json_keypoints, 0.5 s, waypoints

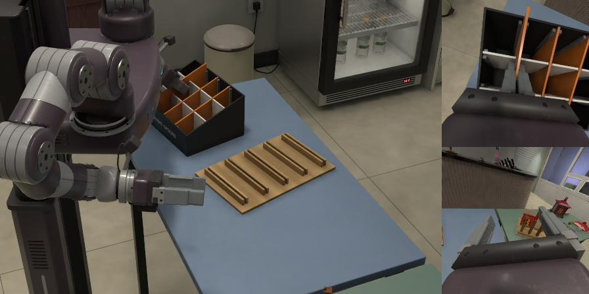R 254 -298 297, 100 -1 -7, 2 -91 41, 94. L 162 433 96, 55 40 -74, 59 -81 0, 8. Base. Camera 336 -1413 1187, -3 82 -58, 100 3 0
{"right": {"points": [134.7, -297.8, 304.9, 253.0, -246.6, 272.9, 255.8, -350.3, 320.2]}, "left": {"points": [96.1, 385.4, 184.2, 169.8, 421.5, 95.6, 153.5, 444.2, 95.6]}, "base": [0.0, 0.0, 0.000]}

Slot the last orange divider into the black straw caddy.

{"right": {"points": [135.0, -297.6, 305.0, 253.3, -246.3, 272.9, 256.1, -350.1, 320.1]}, "left": {"points": [96.4, 385.4, 164.6, 167.7, 424.6, 75.9, 156.0, 440.8, 75.9]}, "base": [-0.1, 0.1, 0.000]}
